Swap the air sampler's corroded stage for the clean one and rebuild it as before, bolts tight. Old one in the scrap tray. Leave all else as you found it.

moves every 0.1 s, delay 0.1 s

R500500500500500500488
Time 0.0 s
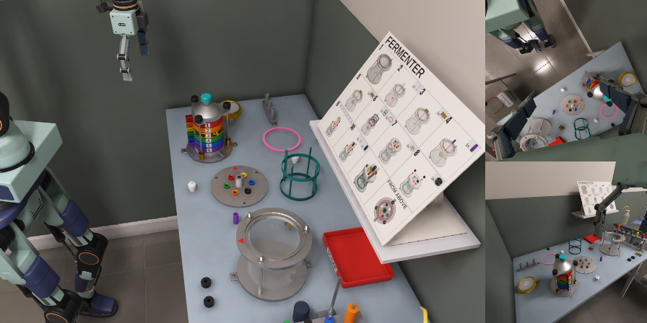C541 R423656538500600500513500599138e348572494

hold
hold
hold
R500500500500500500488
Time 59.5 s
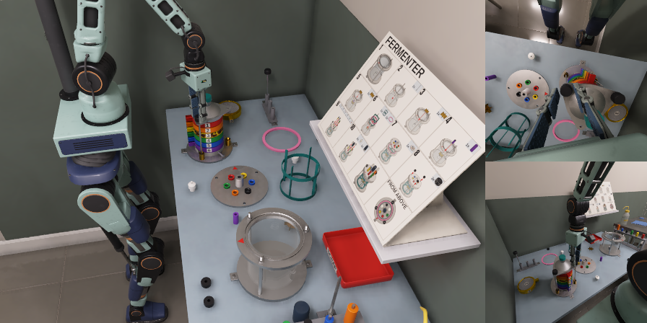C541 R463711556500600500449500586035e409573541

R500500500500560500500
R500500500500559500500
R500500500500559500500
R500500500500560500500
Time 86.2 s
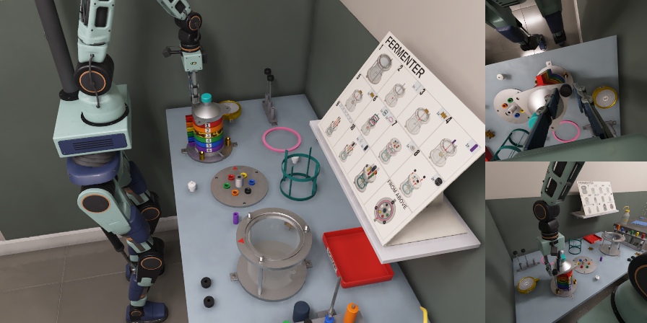C541 R457711586500600500486500599035e415575547

R500500500500558499500
R500500500500559500500
R500500500499560500500
R500500500499559500500
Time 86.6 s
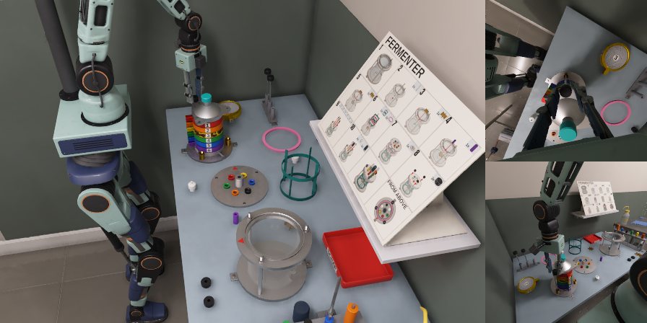C541 R457711586499600500568500573035e413574549

R500500500500558500500
R500500500500557500500
R500500500499551500465
R500500500499533500500
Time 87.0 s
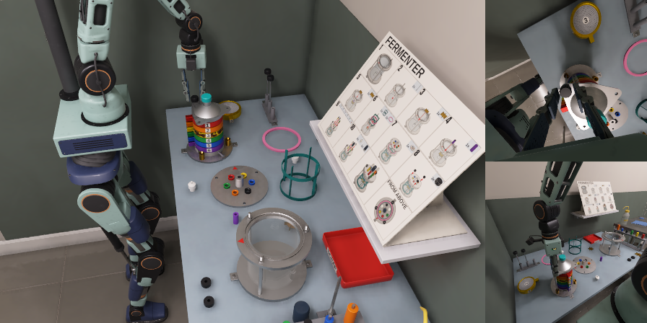C541 R457711586499600500600501494035e412574551

R500500500500509500500
R501500500500480499500
R501500500500455500500
R501500500501443500500e505500493
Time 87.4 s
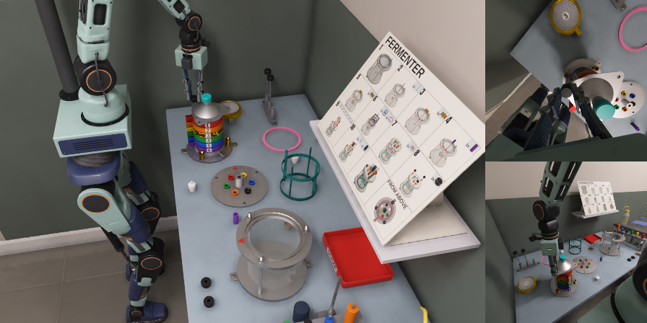C541 R456711586499600500598501478026e412574551

R501500500501440500500
R501500500501441500500
R501500500501440500500
R501500500501440500500
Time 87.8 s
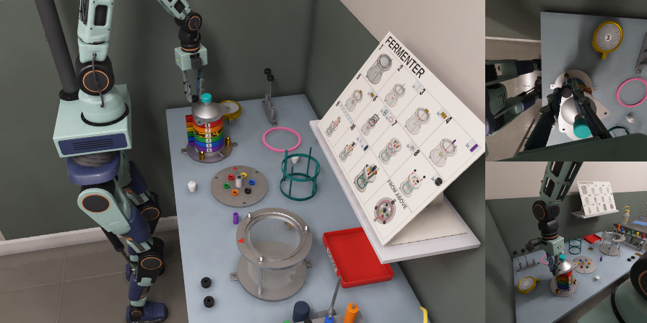C541 R456711586499600500580501560025e413574549

R502500500501441500500
R502500500501440500500
R502500501501440500500
R502500501501439500500
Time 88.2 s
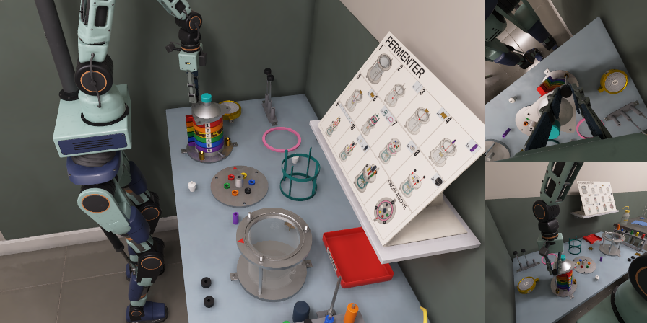C541 R456711586499600500504500600025e415575547

R502500501501440500500
R502500501501440500500e506501491
R502500501502441500500
R502500501502441501500
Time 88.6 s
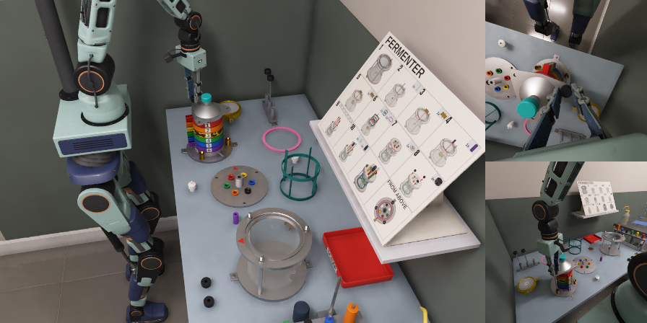C541 R456711586500600499424500564025e416575545

R501500501501441501500
R501500501501440501500
R501500501501440501500
R501500501501440501500
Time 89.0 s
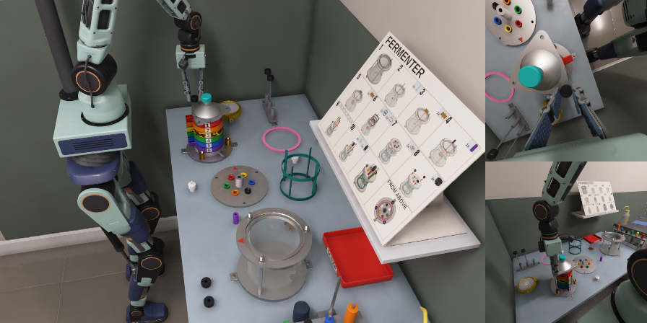C541 R456711586500600500402500482025e419575541

R501500501501440501500e514505484
R501500501500440501500
R500500501500440501500
R500500501500441501500
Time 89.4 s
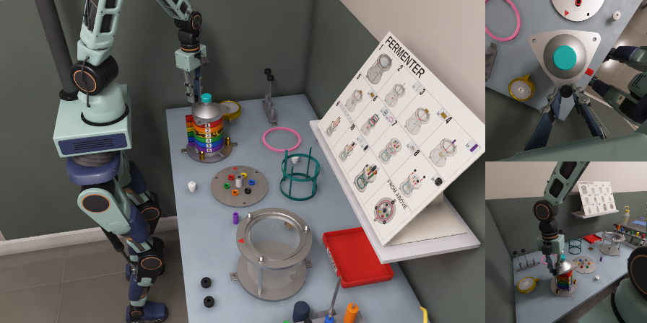C541 R457711586500600500453500412025e423577536

R500500501500447501500
R500500500500467501500
R500500500500488501500
hold
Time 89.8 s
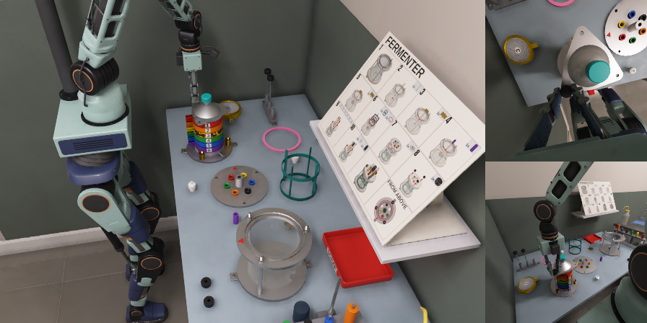C541 R457711586500600500523500403025e429580529

hold
R500500500500502500510
R500500500500507500500
R500501500500525500500
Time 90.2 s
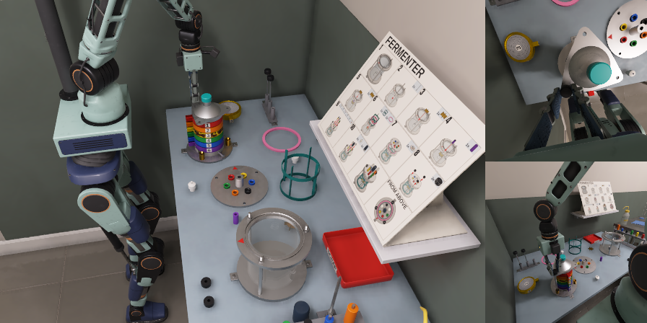C541 R457711586500600500524500403027e429580529

R500500500500543500500
R499500500499554500500
R500500500499558500500
R501499501500559500500
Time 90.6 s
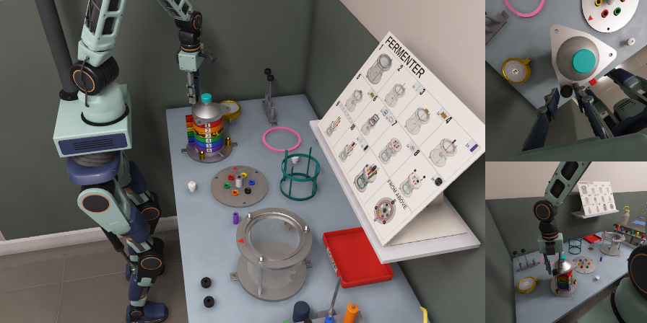C541 R457711586499600500469500405036e425578535

R500499500500560499500
R500500500499560499500
R500500500499559500500
R500500500500559500500
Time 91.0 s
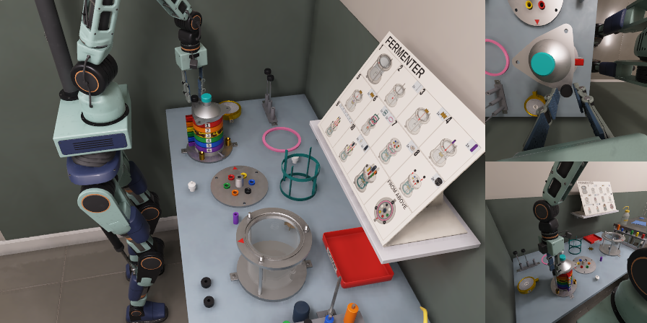C541 R457711586500600500406500465036e419576541

R500500500500559500500
R500500500500560500500
R501500500499559500500
R500500500499559500500
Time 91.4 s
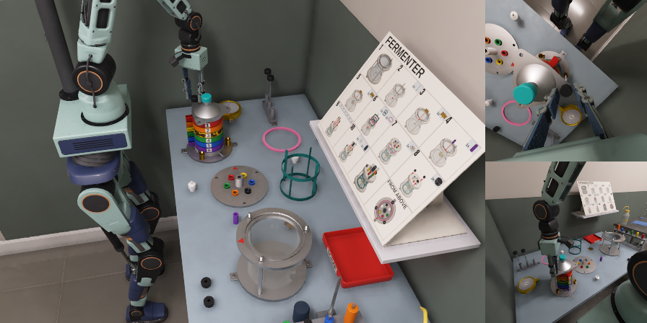C541 R457711587499600500414499551036e417575544

R500500500500559500500
R500500500500560500500
R499500500499560500500
R500500500499559500500
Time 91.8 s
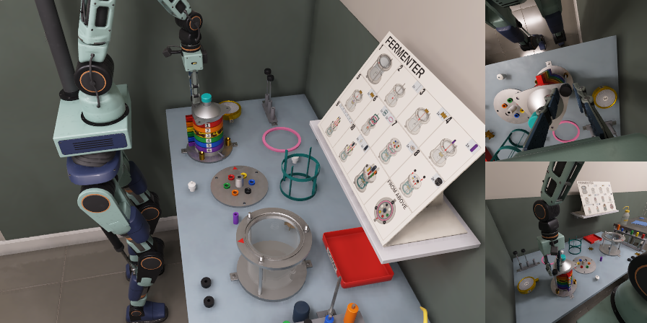C541 R457711586499600500486499599036e415575547

R500499500500560500500
R500499500500559500500
R500500500499559500500
R500500500499560500500
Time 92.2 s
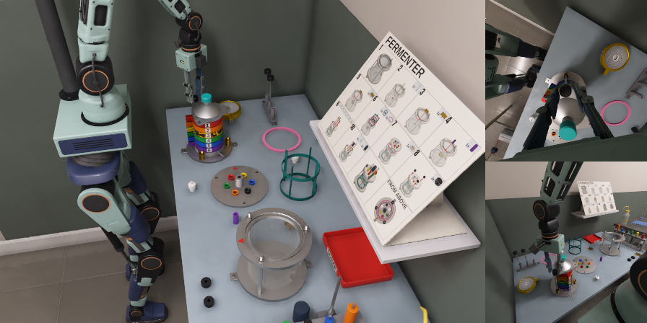C541 R457711586499600500568500573036e413574549

R500500500499559500500
R500500500500557499500
R500500500500551499465
R500500500500533500500
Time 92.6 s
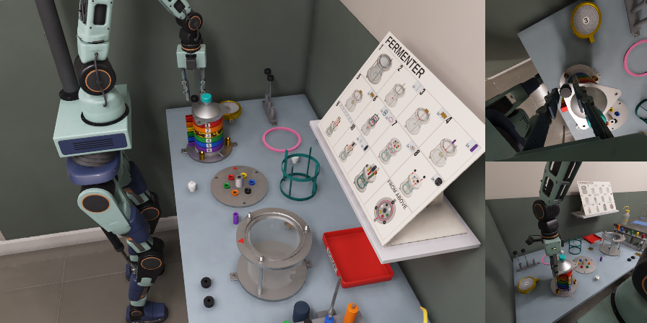C541 R457711586499600500600501495036e412574551

R500500500500510500500
R501500500500480500500e504501496
R501500500500455500500
R501500500500444500500
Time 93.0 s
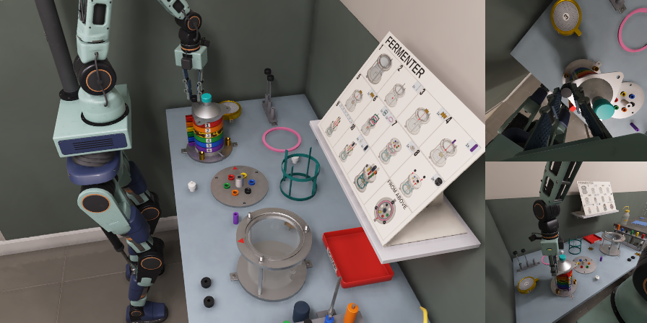C541 R456711586499600500598501479026e412574551

R501500500500441500500
R501500500501441500500
R501500500501440500500
R502500500501440500500
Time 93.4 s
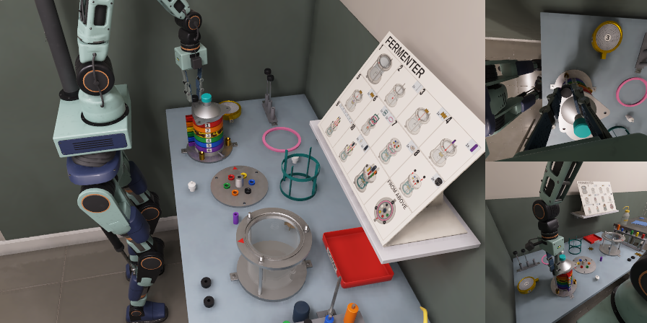C541 R456711586499600500580501560025e413574549

R502500500501439500500
R502500500501439500500
R502500501501440500500
R502500501501441500500
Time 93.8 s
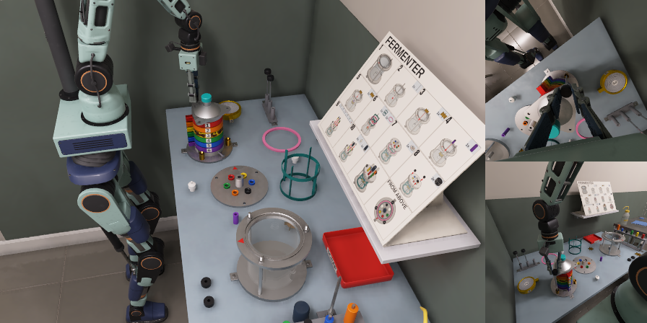C541 R456711586499600500503500600025e414574547

R502500501501439500500e506501492
R502501501501440500500
R502501501502440501500
R502501501502440501500
